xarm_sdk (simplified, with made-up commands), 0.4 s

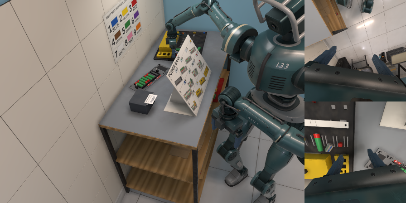R 64 -756 76, 0 0 -100, 56 83 -1, 73. L 411 67 223, 0 0 -100, 0 100 0, 110. Base. Camera 925 502 1044, -33 -66 -68, -83 55 -13
right.set_servo_cartesian([63.8, -756.1, 75.6, -179.7, 0.1, 146.0])
right.set_gripper_position(564)
left.set_servo_cartesian([410.8, 67.2, 223.0, -180.0, 0.0, -180.0])
left.set_gripper_position(850)
base.move(0.0, 0.0, 0.0)

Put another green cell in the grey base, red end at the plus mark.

right.set_servo_cartesian([-60.1, -748.6, 85.2, -179.7, 0.2, 122.5])
left.set_servo_cartesian([410.8, 67.1, 223.0, -180.0, 0.0, -180.0])
base.move(-0.1, -0.1, 0.0)
